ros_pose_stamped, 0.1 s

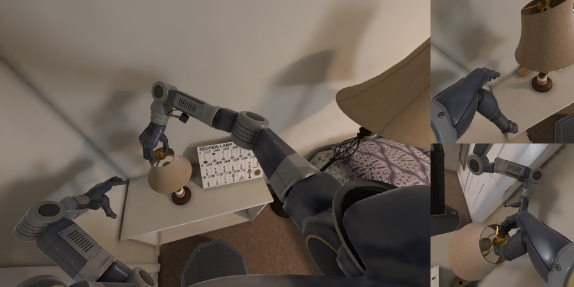R 483 120 466, 0 0 -100, -67 74 0, 34, tips 15 22 124, 24 71 125, 6 71 125, -10 40 66, -21 39 59. L 393 316 343, -2 -21 -98, -100 9 0, 96, tips 15 22 117, 21 -115 120, 4 -117 119, -12 -117 115, -28 -113 96. Base. Camera 109 -16 937, 62 -15 -77, -23 -97 0
right_pose: {position: {x: 0.4833, y: 0.1200, z: 0.4661}, orientation: {x: 0.359, y: -0.933, z: -0.001, w: 0.001}}
right_gripper: {position: 0.0335}
right_thumb: {thumb_x: 0.0147, thumb_y: 0.0224, thumb_z: 0.1243}
right_index: {index_x: 0.0241, index_y: 0.0708, index_z: 0.1255}
right_middle: {middle_x: 0.0061, middle_y: 0.0711, middle_z: 0.1255}
right_ring: {ring_x: -0.0097, ring_y: 0.0401, ring_z: 0.0657}
right_little: {little_x: -0.0211, little_y: 0.0390, little_z: 0.0595}
left_pose: {position: {x: 0.3934, y: 0.3158, z: 0.3432}, orientation: {x: 0.671, y: -0.734, z: 0.073, w: 0.078}}
left_gripper: {position: 0.0960}
left_thumb: {thumb_x: 0.0153, thumb_y: 0.0218, thumb_z: 0.1171}
left_index: {index_x: 0.0206, index_y: -0.1149, index_z: 0.1202}
left_middle: {middle_x: 0.0039, middle_y: -0.1165, middle_z: 0.1194}
left_ring: {ring_x: -0.0124, ring_y: -0.1168, ring_z: 0.1154}
left_little: {little_x: -0.0281, little_y: -0.1125, little_z: 0.0964}
base: {forward: 0.0000, left: 0.0000, turn_left: 0.000}

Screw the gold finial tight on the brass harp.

right_pose: {position: {x: 0.4882, y: 0.1223, z: 0.4664}, orientation: {x: 0.358, y: -0.934, z: 0.000, w: 0.000}}
right_gripper: {position: 0.0258}
right_thumb: {thumb_x: 0.0147, thumb_y: 0.0274, thumb_z: 0.1243}
right_index: {index_x: 0.0241, index_y: 0.0658, index_z: 0.1255}
right_middle: {middle_x: 0.0061, middle_y: 0.0661, middle_z: 0.1255}
right_ring: {ring_x: -0.0097, ring_y: 0.0403, ring_z: 0.0653}
right_little: {little_x: -0.0209, little_y: 0.0389, little_z: 0.0595}
left_thumb: {thumb_x: 0.0153, thumb_y: 0.0220, thumb_z: 0.1170}
left_index: {index_x: 0.0212, index_y: -0.1183, index_z: 0.1175}
left_ring: {ring_x: -0.0123, ring_y: -0.1164, ring_z: 0.1153}
left_little: {little_x: -0.0285, little_y: -0.1134, little_z: 0.0950}
base: {forward: 0.0002, left: -0.0001, turn_left: 0.000}
